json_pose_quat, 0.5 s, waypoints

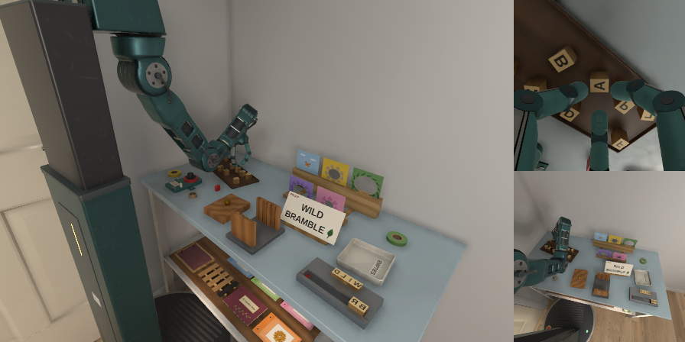R 510 68 57, 0 0 -100, -17 -98 0, 28, tips 0 -23 153, 20 11 153, -19 11 152. Camera -330 -689 538, 72 55 -42, 62 -79 2
{"arm": {"position": [0.510, 0.068, 0.057], "rotation": [0.000, 0.996, -0.087, -0.002], "gripper": 0.028, "thumb": [0.000, -0.023, 0.153], "index": [0.020, 0.011, 0.153], "middle": [-0.019, 0.011, 0.152]}}

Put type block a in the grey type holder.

{"arm": {"position": [0.510, 0.068, 0.032], "rotation": [0.001, 0.996, -0.090, 0.003], "index": [0.019, 0.012, 0.153], "middle": [-0.020, 0.011, 0.152]}}
